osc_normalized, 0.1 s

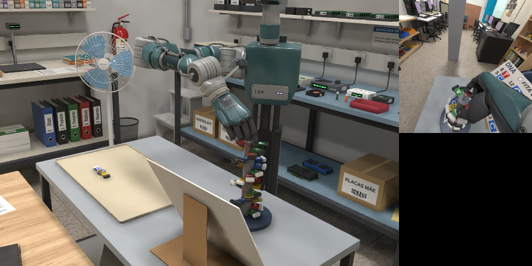R 575 4 1089, -22 36 -91, 83 55 1, 23, tips 15 20 124, 15 74 125, 6 43 74, -10 40 65, -22 39 59. Base. Camera 1581 106 1457, -92 -22 -33, -24 97 2

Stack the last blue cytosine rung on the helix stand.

[0.006, -0.013, 0.026, 0.000, 0.000, 0.000, 0.50, 0.000, 0.000, 0.000, 0.000, 0.000, 0.000, 0.000, 0.000, 0.000, 0.000, 0.000, 0.000, 0.000, 0.000, 0.000, 0.000, 0.000, 0.000]
